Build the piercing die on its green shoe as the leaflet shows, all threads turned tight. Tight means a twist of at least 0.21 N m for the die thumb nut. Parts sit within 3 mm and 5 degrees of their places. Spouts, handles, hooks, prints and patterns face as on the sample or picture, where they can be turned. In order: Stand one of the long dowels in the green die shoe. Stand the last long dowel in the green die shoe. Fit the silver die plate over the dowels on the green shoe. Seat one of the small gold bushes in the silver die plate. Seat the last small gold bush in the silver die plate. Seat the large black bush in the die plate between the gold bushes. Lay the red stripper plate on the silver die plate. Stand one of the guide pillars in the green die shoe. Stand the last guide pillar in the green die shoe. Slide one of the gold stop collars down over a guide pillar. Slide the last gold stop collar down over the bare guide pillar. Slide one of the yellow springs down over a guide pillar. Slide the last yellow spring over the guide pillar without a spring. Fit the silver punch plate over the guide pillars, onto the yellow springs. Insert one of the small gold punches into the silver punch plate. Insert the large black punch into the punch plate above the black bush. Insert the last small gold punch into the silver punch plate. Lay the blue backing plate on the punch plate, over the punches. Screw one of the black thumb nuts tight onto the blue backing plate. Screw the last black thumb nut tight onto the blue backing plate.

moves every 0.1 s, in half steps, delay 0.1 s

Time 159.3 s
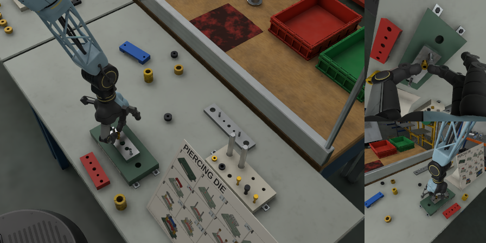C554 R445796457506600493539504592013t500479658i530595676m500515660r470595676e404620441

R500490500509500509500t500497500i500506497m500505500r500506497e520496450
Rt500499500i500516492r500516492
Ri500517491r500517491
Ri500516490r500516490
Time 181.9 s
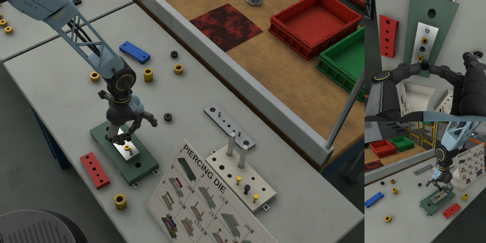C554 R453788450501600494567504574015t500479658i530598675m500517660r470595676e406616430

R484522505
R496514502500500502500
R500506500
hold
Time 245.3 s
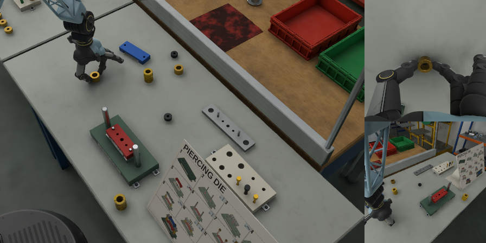C554 R413808537502600503567496574031t500471675i530615664m500525677r470615664e391639481

R502448496i500492505r500492505
R503422490i500492505r500492505
R508404481i500492505r500492505
R511398465i500492505r500492504e490432425
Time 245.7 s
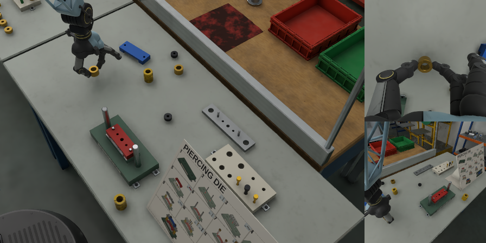C554 R414797536503600503567496574031t500471675i530606671m500525678r470606670e389633476

R516402449r500492504
R524412432r500493504
R527426420
R532442408
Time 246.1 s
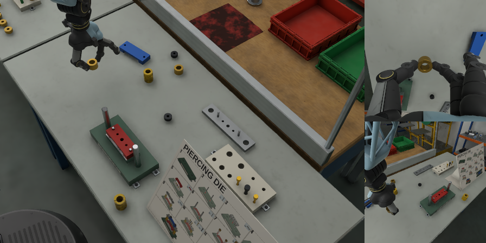C554 R417778525503600504567495574031t500471675i530599675m500525678r470597675e387619460

R532458400498502502500
R535470395
R535478393
R537484391
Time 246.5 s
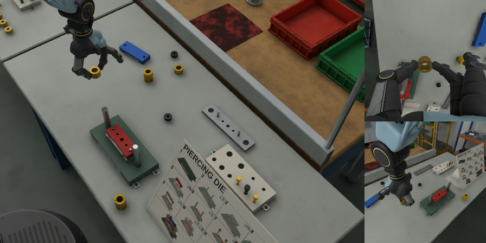C554 R423770505502600503568496573031t500471675i530599675m500525678r470595676e386610444

R537488391
R537490393
R532492400
R529494414500502500500
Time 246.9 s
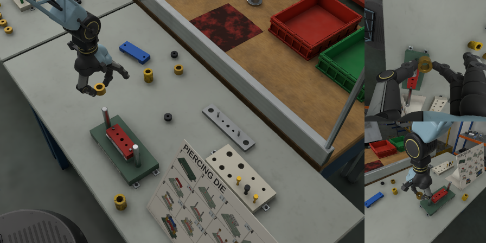C554 R431768483502600503568496573031t500471675i530599675m500525678r470595676e386606431

R522500432
R516502453
R508506473
R505504486
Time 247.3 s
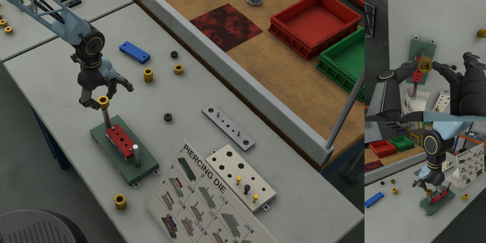C554 R435768471502600504568496573031t500471675i530599675m500525678r470595676e386604424

R502504496498500500500
hold
hold
hold
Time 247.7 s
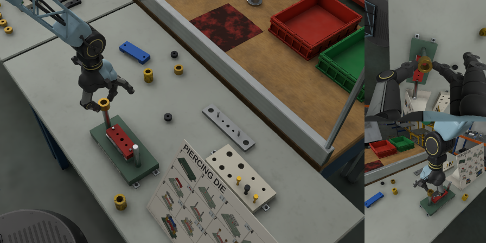C554 R435769470502600503568496573031t500471675i530599675m500525678r470595676e387604424

R500498498
hold
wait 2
R498504500500500498500
R494508499
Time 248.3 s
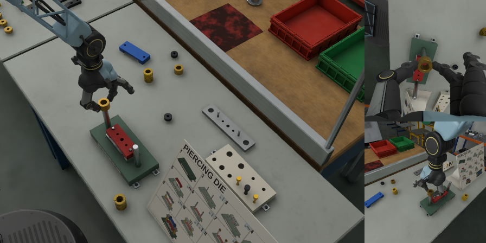C554 R435769470502600503568496573031t500471675i530599675m500525678r470595676e387604424

R494508498
R498508498
R500508498
R500510500
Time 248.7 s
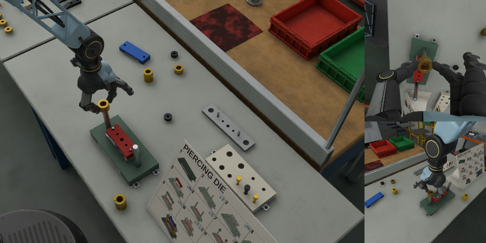C554 R434771469503600503568496573031t500471675i530599675m500525678r470595676e387604424

R500508500
R500508500
R500508500
R500508500
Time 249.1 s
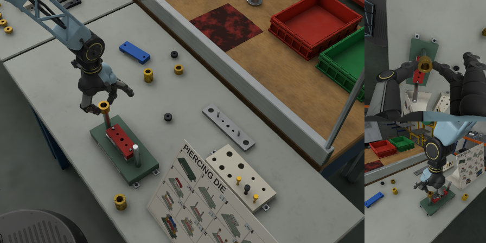C554 R435773470503600503568496573031t500471675i530599675m500525678r470595676e388605425

hold
hold
hold
R498522500
R498548500
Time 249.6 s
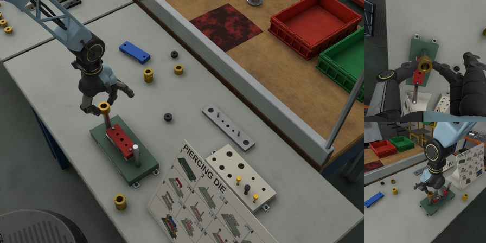C554 R435774470503600503568496573031t500471675i530599675m500525678r470595676e389606426

R498564500
R500564500
R498560500
R500560500
